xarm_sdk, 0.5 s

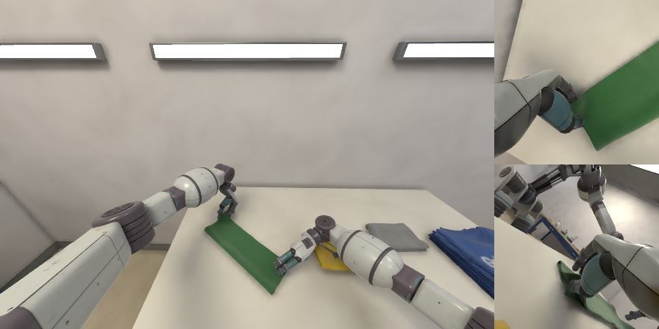R 536 -137 839, -17 67 -72, -53 55 64, 23, tips 21 37 153, 30 80 154, 6 79 155. L 808 131 838, -42 44 -79, -55 57 61, 23, tips 21 -36 153, 30 -79 154, 6 -80 155. Base. Head 0 30. Camera 171 0 1525, 87 0 -50, 0 -100 0
right.set_servo_cartesian([536.1, -136.7, 839.0, 138.1, 15.2, -149.5])
right.set_gripper_position(161)
right.move_thumb(21.3, 36.6, 153.0)
right.move_index(29.7, 79.6, 154.5)
right.move_middle(5.8, 79.5, 154.6)
left.set_servo_cartesian([807.6, 131.4, 838.5, 142.4, 0.2, -135.9])
left.set_gripper_position(165)
left.move_thumb(21.1, -36.1, 153.1)
left.move_index(30.0, -79.4, 154.4)
left.move_middle(5.6, -79.9, 154.6)
base.move(0.0, 0.0, 0.0)
head.move(0.0, 29.9)

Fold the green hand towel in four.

right.set_servo_cartesian([559.7, -161.9, 857.2, 144.6, 14.8, -149.3])
right.set_gripper_position(164)
right.move_thumb(21.3, 36.3, 153.8)
right.move_index(29.7, 80.3, 154.8)
right.move_middle(5.7, 80.2, 154.8)
left.set_servo_cartesian([824.2, 109.2, 857.1, 150.4, 0.1, -135.9])
left.move_thumb(21.0, -36.3, 153.1)
left.move_index(30.0, -79.2, 155.0)
left.move_middle(5.6, -79.8, 154.6)
base.move(0.0, 0.1, 0.0)
head.move(0.0, 30.0)
